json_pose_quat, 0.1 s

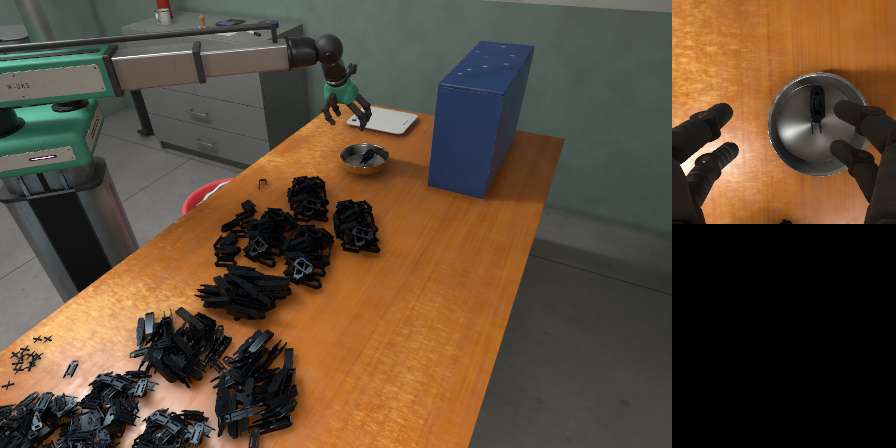R 54 906 145, -27 29 -92, 72 70 1, 79, tips 18 -48 147, 18 47 147, -18 48 147, -18 -48 147. Camera 1225 550 698, -77 20 -61, 28 96 -4
{"arm": {"position": [0.054, 0.906, 0.145], "rotation": [0.183, -0.381, -0.902, -0.083], "gripper": 0.079, "thumb": [0.018, -0.048, 0.147], "index": [0.018, 0.047, 0.147], "middle": [-0.018, 0.048, 0.147], "ring": [-0.018, -0.048, 0.147]}}

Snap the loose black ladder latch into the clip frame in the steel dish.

{"done": true}
